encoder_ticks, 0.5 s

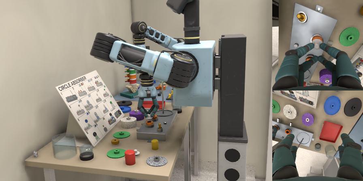R joints 84 74 -55 123 -75 115 -58, 363 -300 262, 1 0 -100, 34 -94 0, 112, tips 19 -66 131, 19 66 131, -19 66 131, -19 -66 131. L joints 110 4 -107 119 -79 68 129, 261 -49 94, 0 1 -100, 95 32 0, 12, tips 19 12 131, 19 -16 132, -19 -5 128, -19 8 129. Torso joints 703. Base. Camera -74 1166 506, 30 -93 -23, -95 -29 -5
3007,2894,1418,3445,1196,3354,1384,112,19,-66,131,19,66,131,-19,66,131,-19,-66,131,3297,2090,833,3404,1148,2818,3516,12,19,12,131,19,-16,132,-19,-5,128,-19,8,129,703,0,0,2048

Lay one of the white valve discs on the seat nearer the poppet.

3007,2894,1418,3446,1196,3353,1383,112,19,-66,131,19,66,131,-19,66,131,-19,-66,131,3289,2093,824,3406,1136,2805,3516,0,19,3,127,19,-1,126,-19,2,125,-19,1,126,703,0,0,2048
